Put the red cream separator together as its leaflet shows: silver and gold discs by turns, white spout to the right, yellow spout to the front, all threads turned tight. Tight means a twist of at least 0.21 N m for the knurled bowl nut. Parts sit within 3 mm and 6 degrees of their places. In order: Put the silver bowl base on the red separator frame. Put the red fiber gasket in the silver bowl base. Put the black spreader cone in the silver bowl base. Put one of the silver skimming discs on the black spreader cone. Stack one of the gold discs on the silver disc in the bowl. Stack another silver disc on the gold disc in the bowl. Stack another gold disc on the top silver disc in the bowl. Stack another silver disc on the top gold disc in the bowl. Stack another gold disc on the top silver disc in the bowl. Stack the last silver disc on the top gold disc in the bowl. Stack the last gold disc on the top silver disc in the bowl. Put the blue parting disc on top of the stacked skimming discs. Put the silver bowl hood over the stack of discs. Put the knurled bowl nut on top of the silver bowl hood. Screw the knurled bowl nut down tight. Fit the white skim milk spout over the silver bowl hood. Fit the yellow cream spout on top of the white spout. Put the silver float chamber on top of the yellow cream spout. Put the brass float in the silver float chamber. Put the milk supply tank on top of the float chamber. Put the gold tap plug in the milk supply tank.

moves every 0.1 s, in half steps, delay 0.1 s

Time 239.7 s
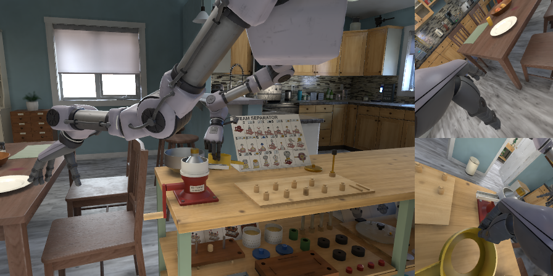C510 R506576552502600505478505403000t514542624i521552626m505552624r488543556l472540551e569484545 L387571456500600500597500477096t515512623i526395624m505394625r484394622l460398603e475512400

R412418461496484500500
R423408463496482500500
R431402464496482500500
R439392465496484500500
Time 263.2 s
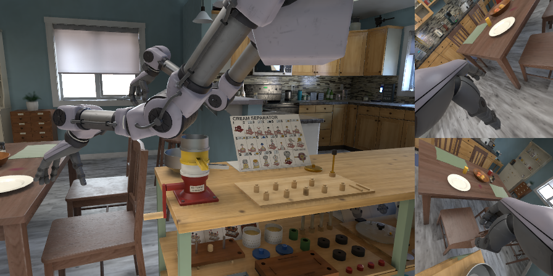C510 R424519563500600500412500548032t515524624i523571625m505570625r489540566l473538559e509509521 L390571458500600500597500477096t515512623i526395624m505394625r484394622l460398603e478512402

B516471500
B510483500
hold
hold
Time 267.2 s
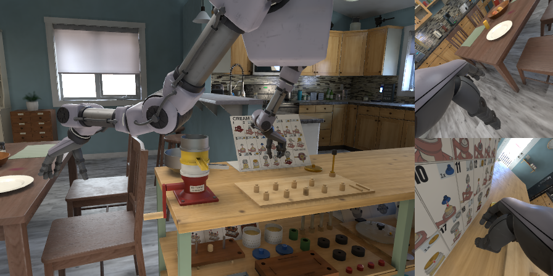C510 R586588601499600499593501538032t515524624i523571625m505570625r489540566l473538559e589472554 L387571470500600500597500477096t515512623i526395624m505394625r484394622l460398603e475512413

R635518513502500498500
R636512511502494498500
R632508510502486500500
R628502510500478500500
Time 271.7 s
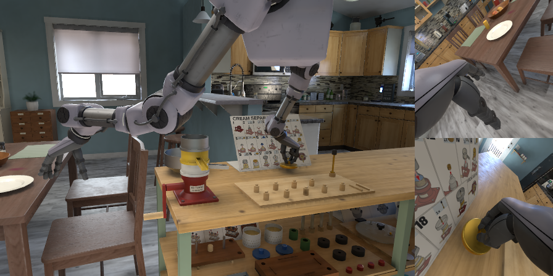C510 R597593598500600500597500524008t515534624i521556626m505558625r488543556l472540551e595479546 L387571470500600500597500477096t515512623i526395624m505394625r484394622l460398603e475512413

R361478471498498500500
R363476471500494500500
R367474470500488502500
R369470468498482502500
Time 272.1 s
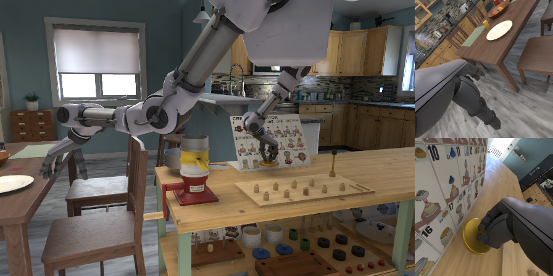C510 R569588592501600501596499527008t515534624i521556626m505558625r488543556l472540551e589479550 L387571470500600500597500477096t515512623i526395624m505394625r484394622l460398603e475512413

R371466470498478500500
R371466470500474500500
R369464468500470500500
R371462468500468500500
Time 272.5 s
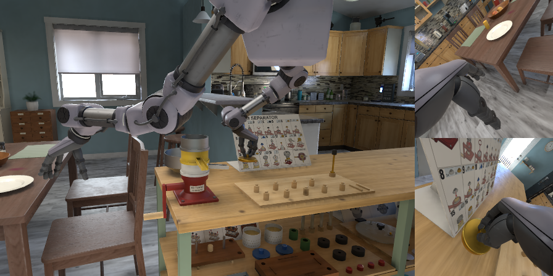C510 R543581585500600500591499542008t515534624i521556626m505558625r488543556l472540551e585488548 L387571470500600500597500477096t515512623i526395624m505394625r484394622l460398603e475512413

R371458468500464502500
R371456468500460502500
R373456468500458500500
R375456467500456500500
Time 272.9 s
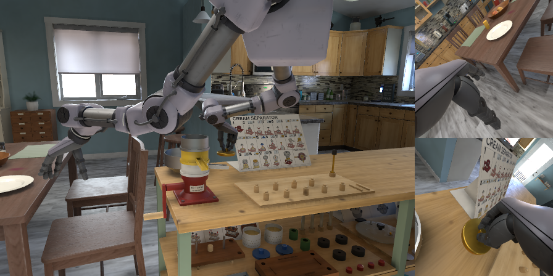C510 R517572579500600500577500564008t515534624i521556626m505558625r488543556l472540551e576507538 L387571470500600500597500477096t515512623i526395624m505394625r484394622l460398603e475512413

R373452466500452500500
R377450467500452500500
R379452469500450500500
R379450469500448500500
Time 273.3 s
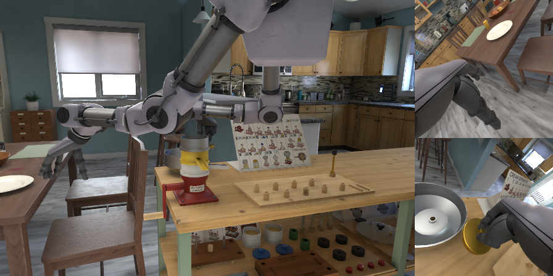C510 R491562573500600500552500585008t515534624i521556626m505558625r488543556l472540551e558523526 L387571470500600500597500477096t515512623i526395624m505394625r484394622l460398603e475512413

R381448469500448500500
R383446468500446502500
R383446468500444502500
R385446470500444502500
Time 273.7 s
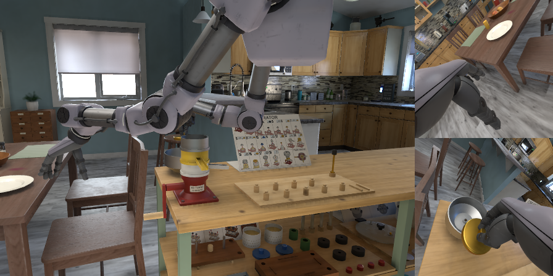C510 R467551567500600500517500599008t515534624i521556626m505558625r488543556l472540551e538529516 L387571470500600500597500477096t515512623i526395624m505394625r484394622l460398603e475512413

R383444468500442500500
R385442468500442500500
R389444470500442502500
R394444471500444502500
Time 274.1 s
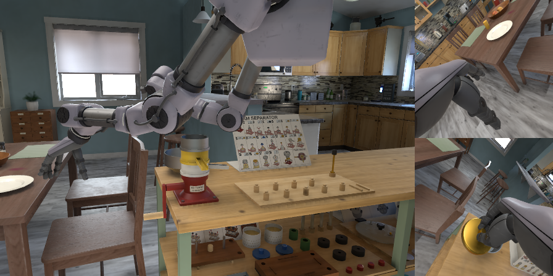C510 R443539560501600500476500597008t515534624i521556626m505558625r488543556l472540551e519527509 L387571470500600500597500477096t515512623i526395624m505394625r484394622l460398603e475512413

R412456475500454502500
R435470482500466502500
R468488490500482500500
R490496497t501511497
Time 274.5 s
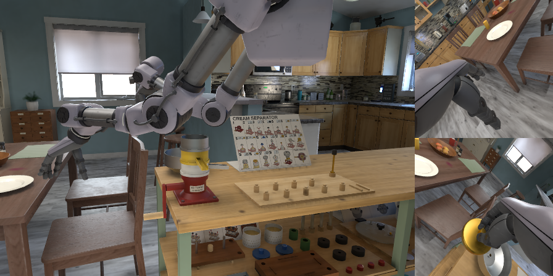C510 R427531556500600500448500586008t515534624i521556626m505558625r488543556l472540551e506523506 L387571470500600500597500477096t515512623i526395624m505394625r484394622l460398603e475512413

hold
R500500500500500502500
R500500500
hold
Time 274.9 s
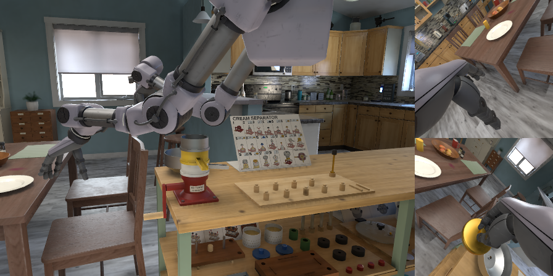C510 R426531556500600501448500585008t515534624i521556626m505558625r488543556l472540551e505522506 L387571470500600500597500477096t515512623i526395624m505394625r484394622l460398603e475512413

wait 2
B499504500
B495515500
B491527500
B489533500
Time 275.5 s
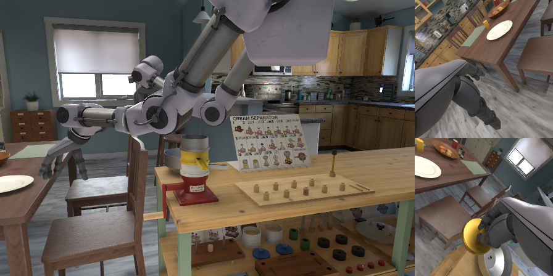C510 R426531554500600501448499585008t515534624i521556626m505558625r488543556l472540551e505522504 L387571469500600500597500477096t515512623i526395624m505394625r484394622l460398603e475512411

B491527501
hold
hold
hold
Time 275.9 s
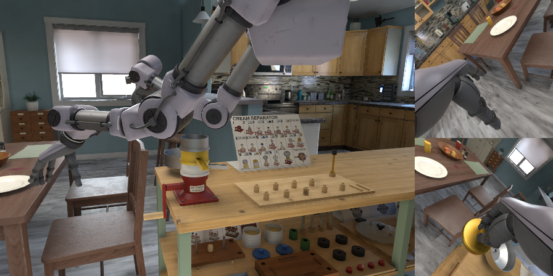C510 R427532541500600500447500585008t515534624i521556626m505558625r488543556l472540551e506522493 L388571456500600500597500477096t515512623i526395624m505394625r484394622l460398603e476512400

hold
hold
hold
hold
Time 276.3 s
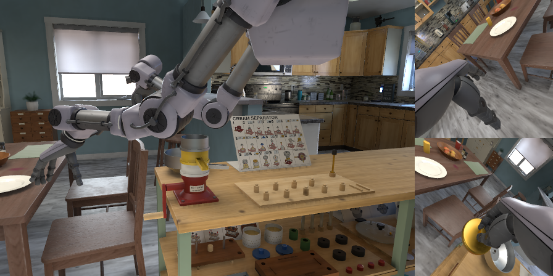C510 R427531543500600500447500585008t515534624i521556626m505558625r488543556l472540551e506522494 L388571457500600500597500477096t515512623i526395624m505394625r484394622l460398603e476512401

hold
R521502489500502500500
R546502478500506500500
R580506462500510500500
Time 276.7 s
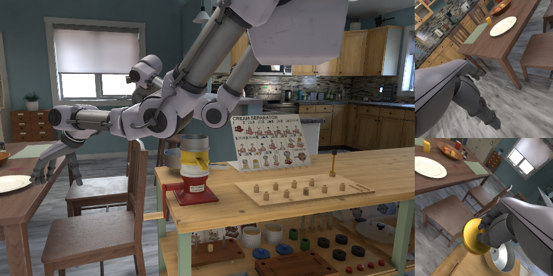C510 R428531542500600500448500585008t515534624i521556626m505558625r488543556l472540551e507523493 L388571457500600500597500477096t515512623i526395624m505394625r484394622l460398603e476512401

R602506449500514500500
R614508443500514500500
R616506443498514498500
R618506443498516498500
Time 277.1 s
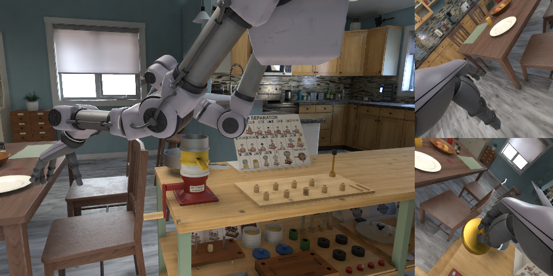C510 R447532533499600501455499589008t515534624i521556626m505558625r488543556l472540551e521530485 L388571457500600500597500477096t515512623i526395624m505394625r484394622l460398603e476512401

R618506443498516498500
R616508443500516498500
R612510446500514498500
R591514456500512498500
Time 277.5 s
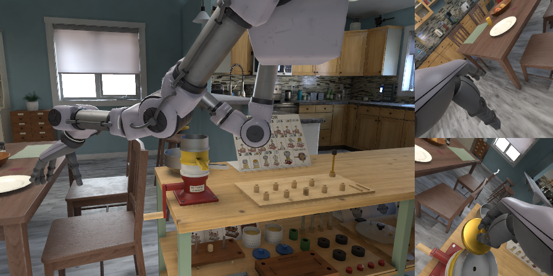C510 R471533521499600501465499594008t515534624i521556626m505558625r488543556l472540551e538535470 L388571457500600500597500477096t515512623i526395624m505394625r484394622l460398603e476512401

R561516472498508498500
R531510486
R509504495500502498500
hold
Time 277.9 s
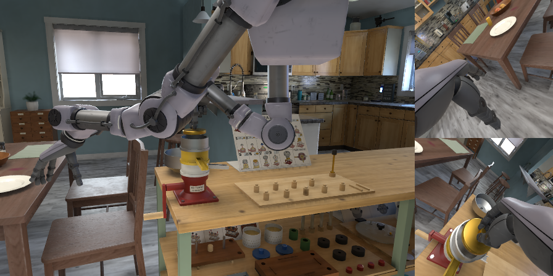C510 R485536514500600500471500596008t515534624i521556626m505558625r488543556l472540551e550534457 L388571457500600500597500477096t515512623i526395624m505394625r484394622l460398603e476512401

hold
R500504500
R500510500
R500522500
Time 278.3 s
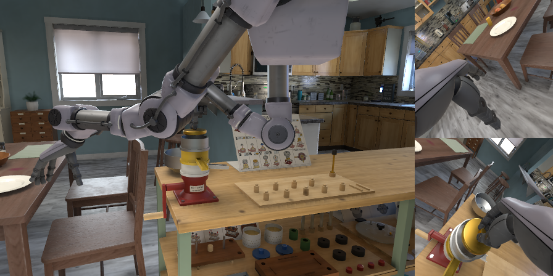C510 R485536514500600500471500596008t515534624i521556626m505558625r488543556l472540551e549534457 L388571457500600500597500477096t515512623i526395624m505394625r484394622l460398603e476512401

R500532500
R500538500
R500538500
R500536500
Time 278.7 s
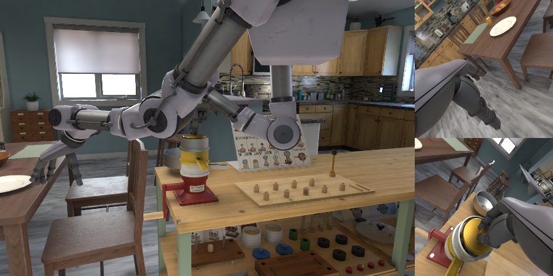C510 R485542514500600500471500596008t515534624i521556626m505558625r488543556l472540551e554533456 L388571457500600500597500477096t515512623i526395624m505394625r484394622l460398603e476512401

R500532500
R500520500
hold
hold
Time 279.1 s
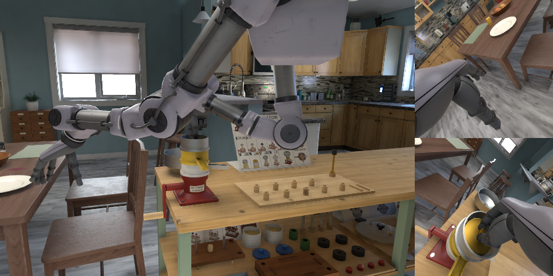C510 R485549514500600500471500596008t515534624i521556626m505558625r488543556l472540551e558533456 L388571457500600500597500477096t515512623i526395624m505394625r484394622l460398603e476512401

hold
Rt501506498i500496499m500498499
Rt499500500i500499500m500499500
Rt500499500i500501500m500501500
hold
Rt500499500i500501500m500501500
Ri500502500m500502500
Rt500495500i501506500m500506500
Rt501493500i501511499m500509500r500498505l500499504
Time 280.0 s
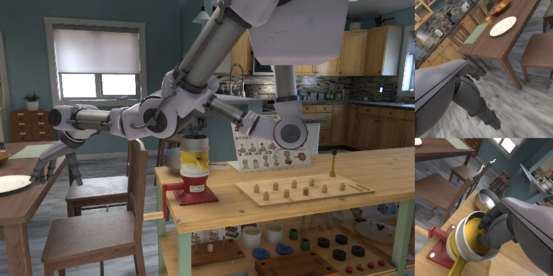C510 R485549514500600500471500596012t514532625i521558626m505559625r488543556l472540551e558533456 L388571457500600500597500477096t515512623i526395624m505394625r484394622l460398603e476512401

Ri501509500m500506500r500499505
Rt500498500i500505500m500503500r500499505l500499504
Rr500499506l500499504
Rt500501500l500499504
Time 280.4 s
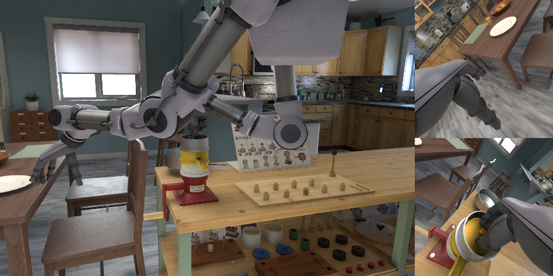C510 R485549514500600500471500596027t515525625i522568626m505567625r488541560l473539555e558533456 L388571457500600500597500477096t515512623i526395624m505394625r484394622l460398603e476512401

Rr500499504
Rl500499502
hold
hold
R500470500
